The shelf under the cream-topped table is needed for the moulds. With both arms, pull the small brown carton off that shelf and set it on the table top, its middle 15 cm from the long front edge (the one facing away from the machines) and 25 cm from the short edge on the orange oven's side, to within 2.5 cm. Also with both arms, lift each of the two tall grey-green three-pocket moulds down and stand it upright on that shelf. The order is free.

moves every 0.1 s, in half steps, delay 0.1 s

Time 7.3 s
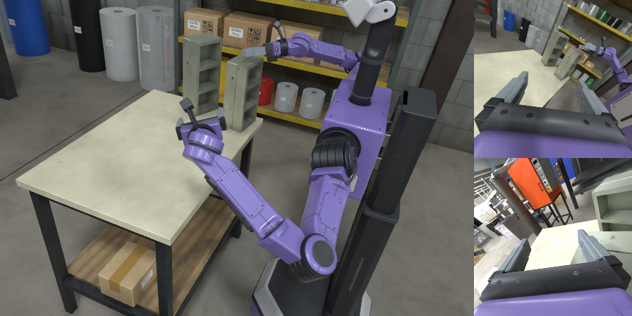C534 R517618600403518485491532594094e645633639 L487623475489518598596475515094e556657389

hold
R500496500 L500496500
R500486500e500486500 L500484500e500486500
R500468500e500468500 L500468500e500468500
R500452500e500452500 L500452500e500452500
R502440501e498444499 L502440501e498444499
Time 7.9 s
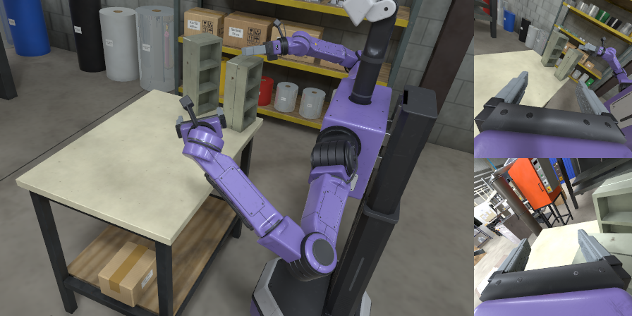C534 R517615600403518485491532594094e645629639 L487619475489518598596475515094e556653389

R500436500e497442501 L502436501e496442499
R500440500e497444501 L500440500e498444499
R500446500e500448500 L500446500e500448500
R500450500e500450500 L498450499e500450500
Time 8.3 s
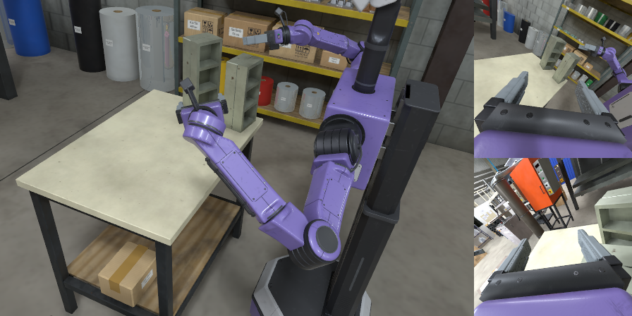C534 R517604600403518485491532594094e645619639 L487608475489518598596475515094e555643389

R500452500e500452500 L500452500e500452500
R500454500e500452500 L500454500e500454500
R500452500e500452500 L500452500e500452500
R500450500e500452500 L500452500e500452500
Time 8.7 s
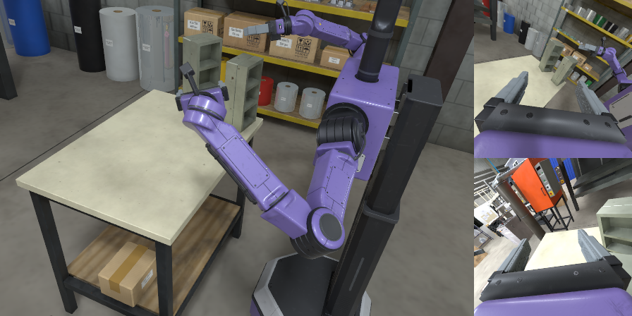C534 R517596600403518485491532594094e645611639 L487600475489518598596475515094e555634389

R502454501e500454500 L500454500e502452501
R502462501e503456499 L500462500e504456499
R500474500e504466499 L500474500e506468500
hold
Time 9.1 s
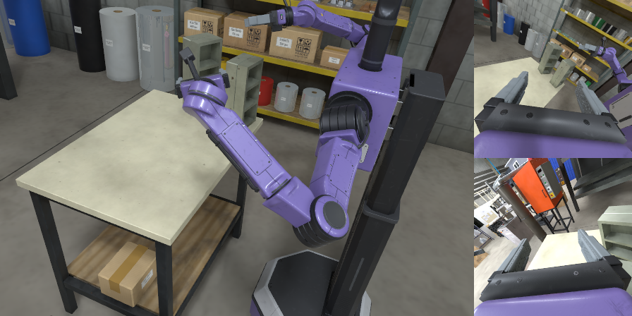C534 R517588600403518485491532594094e645603639 L487592475489518598596475515094e556626389

hold
R500500500
hold
hold
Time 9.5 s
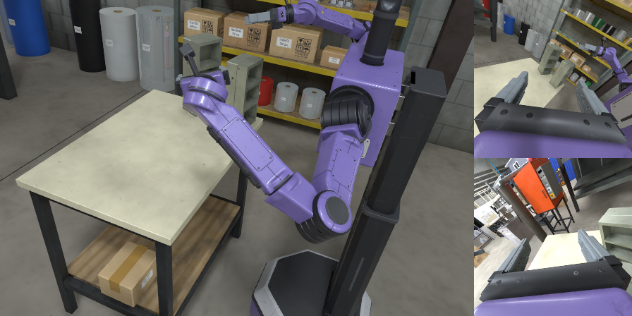C534 R517588600403518485491532594094e645602639 L487592475489518598596475515094e556626389

hold
R498500499508500501500 L503498505499496496500
R492504499518500504500 L502500513497492490500e504486495
R482514498530502506500 L504502537489486488500e501472492
R472524497537502510500 L509504560481480487500e492456491
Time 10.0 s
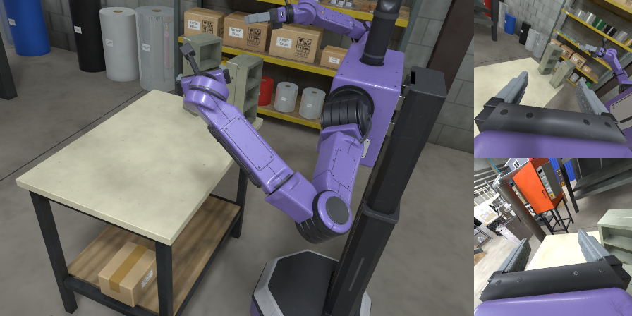C534 R517588600403518486491526596094e644601639 L487592477487520597594472518094e556624388

R466532495539504511500 L512506582472474490500
R462538493539504511491 L513508591468470494491
R461546489537504510500 L515512600466470495500
R463552485538500513492 L517516605468468495491
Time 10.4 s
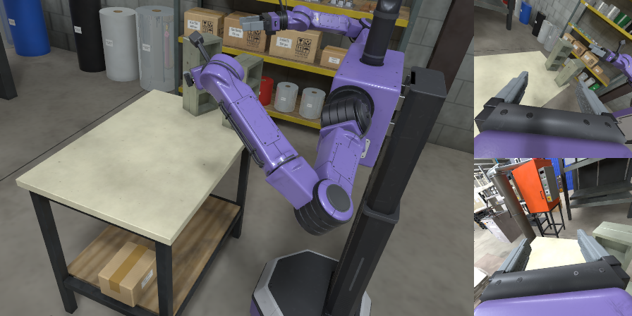C534 R511594599401514492492503600085e639597640 L489593491475536590589471537085e551613388

R467560480540498514500 L518522608471470492500
R474566476542494514492 L518528608475470492492
R485570470543492517500 L520534604485476489500
R494572466543488517492 L520540598494480485493
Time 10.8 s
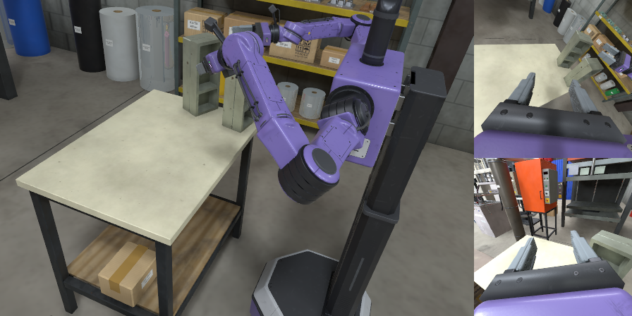C534 R505604595401508493491478597069e632596641 L492597509462552576579475556068e540593394

R506576464541486516500 L520546589502484482500
R514576465542484514493 L520548583510488478492
R522580465542484514500 L521552581515490475500
R528582467541484516500 L522552584520494471500
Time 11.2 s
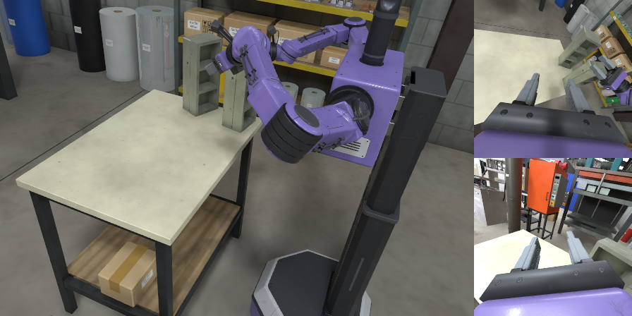C534 R506617589401502486487454588054e630601642 L496605525461556573570466563054e532582404

R533586471541486516500 L527552589524496468500
R537588477540486514500 L529552594526498467500
R539586484540490514500 L533548602529500465500
R543586491537492510497 L537546608529502463500
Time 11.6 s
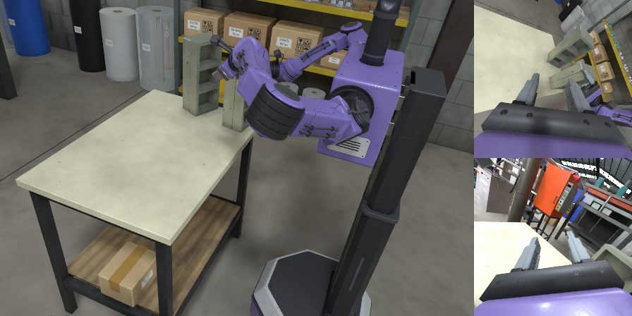C534 R511631585402498479485435575054e630604642 L500613539469553579562448559054e525579412

R544584502535498510497 L542540613529504463500
R545584511533500507500 L545538617529502463500
R545584522534504505500 L548532620529500463500
R548582533535508503500 L552530621531498464500
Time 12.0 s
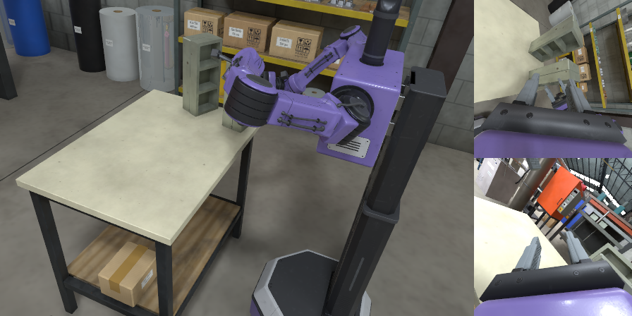C534 R520647585403497476488418556051e633609642 L508621561482543588547425546054e511586431

R550580545535510503500 L554528620531494466500
R551580555535512503500 L556528616532490469500
R552578564535512503500 L556528608533484471500
R551574572535514503500 L555528599534480474500
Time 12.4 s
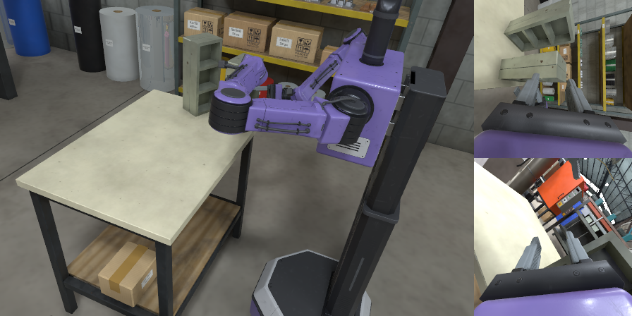C534 R528662593402499481493408539051e638611641 L518626581486530594528410533054e505608451

R548568577535514503500 L554528590534474476500
R545562579535516503500 L551526581533472477500
R538556574533514503500 L546524570530472481500
R532550568528512503500 L538522562529474484500
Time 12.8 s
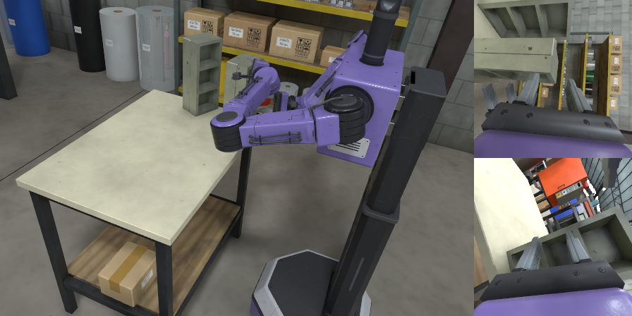C534 R537674606401500490498402519051e642612640 L528631597477514596511402517054e511632468

R522542560525510502500 L530520555523476489500
R512534551521510501500 L521520549520478490500
R499526540516508501500 L512514546515482492500
R490520528513506500500 L505512542512488496500
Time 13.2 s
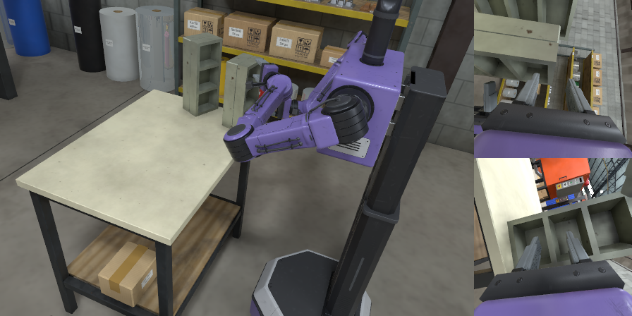C534 R540681617400500496500400504051e639613640 L533634607464503593502400504054e521644480

R488510517 L502506530507494498500
L499504515
hold
hold
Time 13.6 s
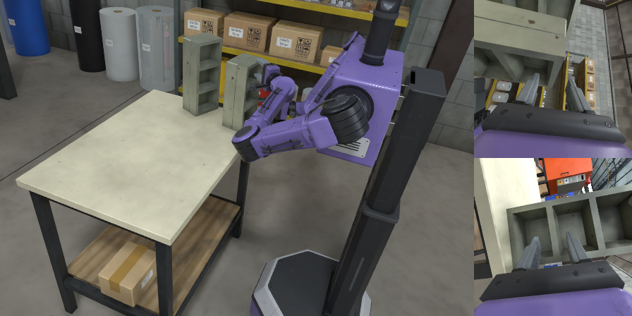C534 R539683620400500497500400500051e637613641 L534635612460500592500400500054e524646484

hold
hold
R482502498 L492500516
R465500497e472508503 L485498531500498500500
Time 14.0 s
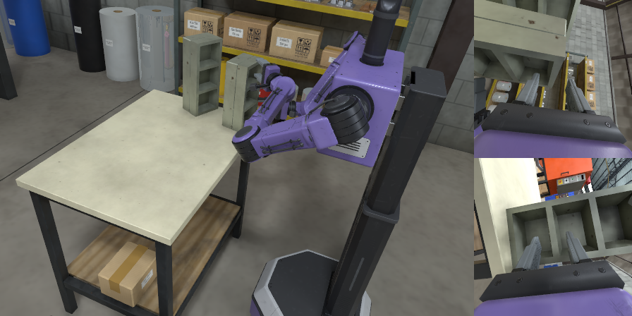C534 R538683620400500498500400500051e637613641 L533635612461500592500400500054e524645484

R451500496e461512504 L481498544
R450500498 L479500544
R452500498 L481500542
R454498497 L483500538
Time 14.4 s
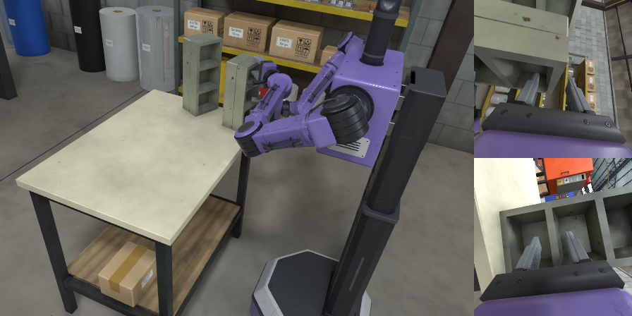C534 R530683619400500497500400500051e630615641 L530635620460500591500400500054e526644490

R459498497 L485500537
R463500498500500500500 L487500533
R475500500 L490500524
hold
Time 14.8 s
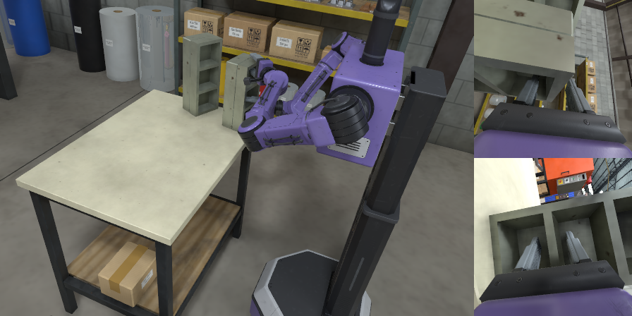C534 R523683619400500497500400500051e624616642 L527635626460500592500400500054e529642495

hold
R501498498500500500460 L501498498500500500460
R501500498500500500460 L501498498500500500460
R501500498500500500460 L498500499500500500460
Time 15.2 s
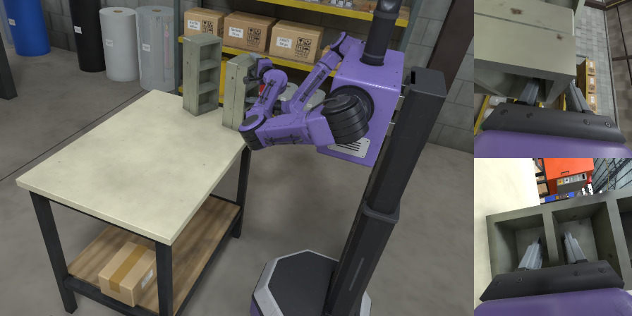C534 R523683619400500497500400500028e624615642 L527636626460501592500400501023e529642495

R500500500500500500490 L500494500502500501477
R500500500500500500490
R500500500500500500490
hold
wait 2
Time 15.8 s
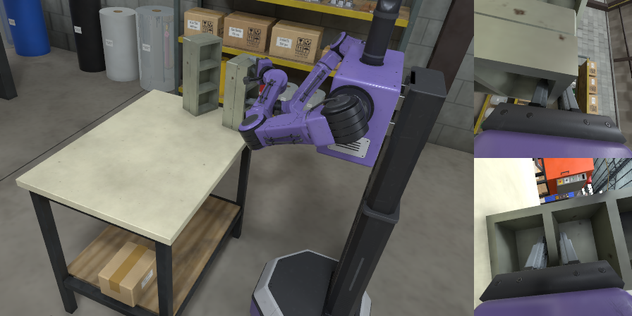C534 R523683619400500497500400500029e624615642 L527636626460502591499400501023e529641495

hold
R500488500 L500482500
R500476500 L500470500
R500460500 L500454500
R501446498 L503440497
R502434494 L511428491
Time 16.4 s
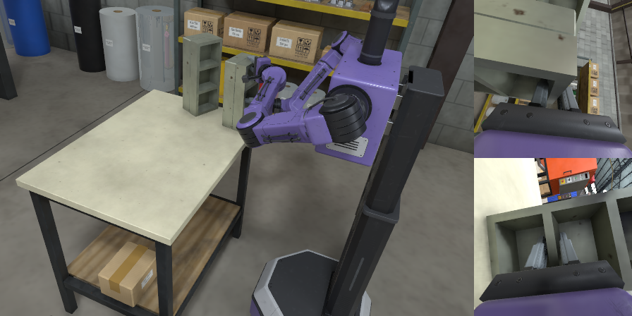C534 R522681620400504497496400501029e628613642 L525634628459505591496400504023e527639496

R501432490 L517426487
R502438488 L518428485
hold
L511460491508502509500
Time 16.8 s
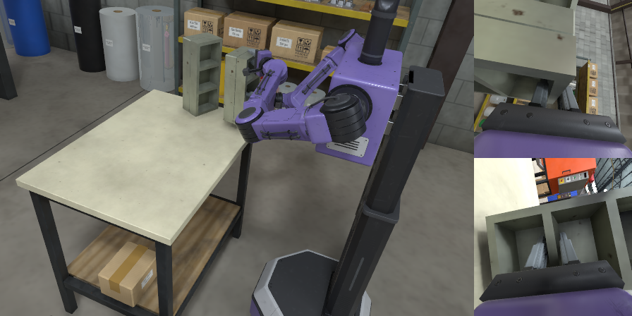C534 R523674620400503497497400501029e633611641 L526627627459505591496400504023e526636496

hold
hold
R508478482502502507500 L522470478509504510500
R521478469502504507500 L533468465509506510500
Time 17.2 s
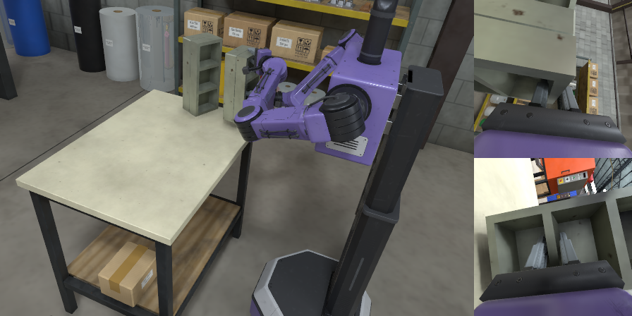C534 R523674620400503498497400501029e633611641 L526627628460505591496400504023e526636496

R535480453502508507500 L549470449509510510500
R547482442503510505500 L561472438508512507500
R557484433502510507500 L572476430509512510500
R565488427503508505500 L578478425510512508500
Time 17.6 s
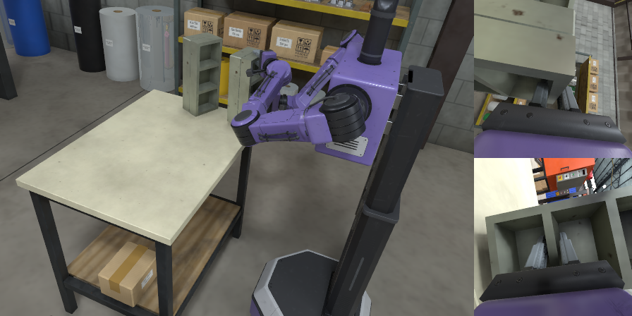C534 R529674614400503503497400501029e635612641 L532627621464505593496400504022e523637492

R569492422503506505500 L583482425e492524461
R571494423 L585484425510506508500e496524467
R572496425 L586488428e503526473
R571500427 L585490430e509528480
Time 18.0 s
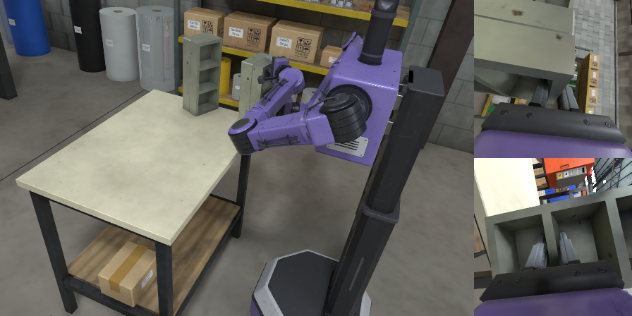C534 R543675601400502507498400500029e638614640 L546629608467505594497400504023e522642485

R570502431501494504500 L583492435510500508500e513530486
R564502435 L577492440508498507500e517528493
R554500447501492504500 L565490450508498507500e517524499
R539496458503494505500 L553488461510498508500e515518501
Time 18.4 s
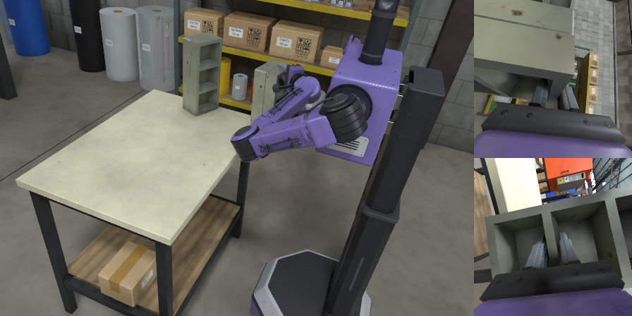C534 R555678591400502505498400501029e637617640 L558631598465505594497400505023e525646483

R522494474 L534484476e508510501
R508490484 L522480486e503506499
L511478491e498500499
L509476492508502507500e498500499
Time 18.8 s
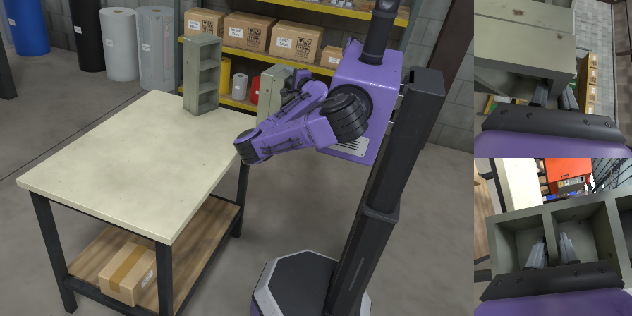C534 R558679589400502503498400501029e637618640 L561632596464505593497400504023e526648483

Le498498499
hold
hold
R498490493e507504498 L509482492e497500503
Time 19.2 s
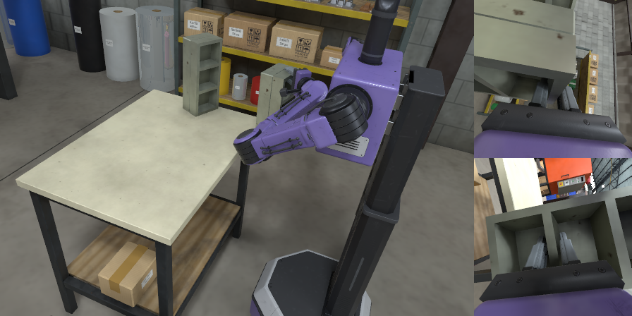C534 R558679589400502503498400501029e637618640 L561632596465505593497400504023e526648483

R498500493e507514498 L509490492e497510503
R498512493e506526500 L509502492e497522503
R499524491e502536501 L509514492e499536502
R498534493e500546500 L509524492e500544500
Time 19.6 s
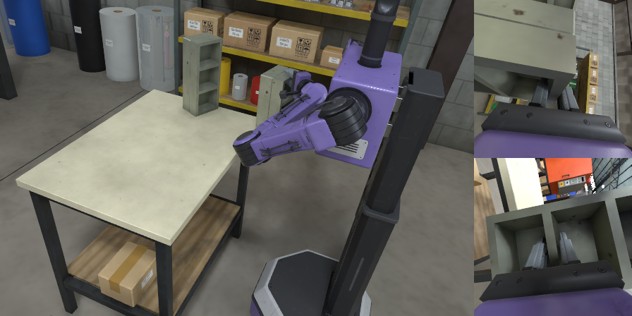C534 R558683589400502503498400501029e637622640 L561636596465505593497400504023e526651484

R498544493e491552501 L509534492e501550498
R498546493e487554502 L509536492e501552498
R499542491e491552501 L509534492e500552500
R499540491e496552501 L509530492e500552500
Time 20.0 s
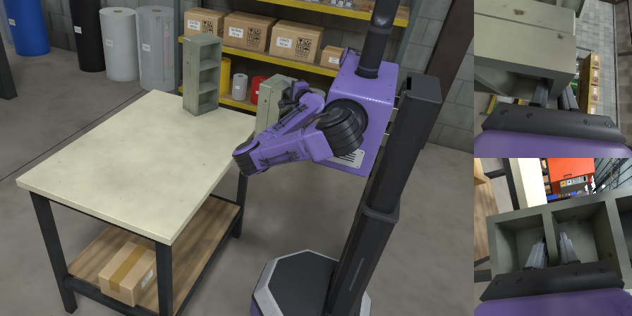C534 R558693589400502503498400501029e636631640 L561646596464505593496400504022e526660483

R498538493e498550499 L510528491e500550500
R498536493e500548500 L510526491e500548500
R498532493e502546501 L509524492e499546502
R498530493e504546501 L509522492e499546504
